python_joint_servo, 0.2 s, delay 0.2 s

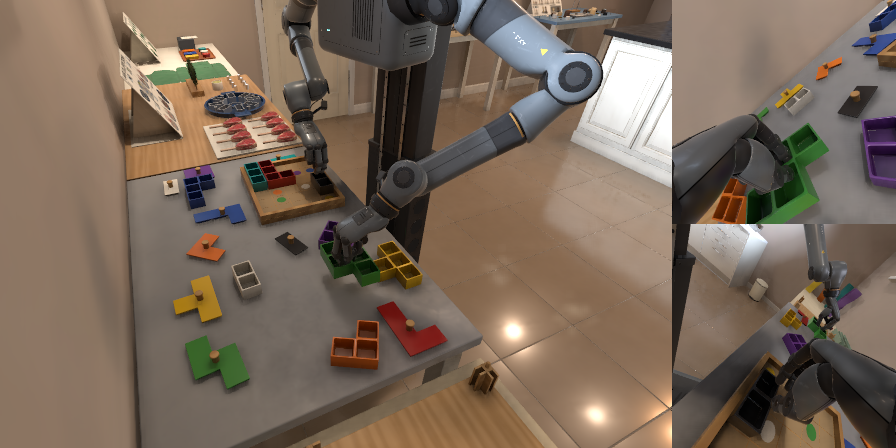R joints -26 59 -57 137 16 -32 -19, 178 -77 93, 4 7 -100, 24 97 8, 15, tips 17 31 123, 25 63 125, 6 63 125, -13 40 66. L joints -26 64 -34 117 -9 -22 57, 364 283 83, 8 -2 -100, -95 29 -8, 0, tips 16 -38 123, 24 -54 125, 6 -54 124, -13 -41 58. Torso joints 889. Base. Camera 801 772 674, -50 -62 -61, -77 63 0
right.servo_j([-0.461, 1.033, -0.996, 2.383, 0.277, -0.560, -0.327])
right.gripper.move(0.015)
right.move_thumb(0.017, 0.031, 0.123)
right.move_index(0.025, 0.063, 0.125)
right.move_middle(0.006, 0.063, 0.125)
right.move_ring(-0.013, 0.040, 0.066)
left.servo_j([-0.457, 1.120, -0.591, 2.042, -0.161, -0.390, 0.999])
left.gripper.move(0.000)
left.move_thumb(0.016, -0.038, 0.123)
left.move_index(0.024, -0.054, 0.125)
left.move_middle(0.006, -0.054, 0.124)
left.move_ring(-0.013, -0.041, 0.058)
torso.move(0.889)
base.move(0.000, 0.000, 0.000)

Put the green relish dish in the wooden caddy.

right.servo_j([-0.260, 1.140, -0.841, 2.392, 0.595, -0.608, -0.265])
right.gripper.move(0.016)
right.move_ring(-0.013, 0.040, 0.067)
left.servo_j([-0.153, 1.276, -0.929, 2.178, -0.025, -0.357, 0.780])
left.move_thumb(0.022, -0.070, 0.107)
left.move_index(0.022, -0.035, 0.116)
left.move_middle(0.006, -0.039, 0.116)
left.move_ring(-0.013, -0.041, 0.057)
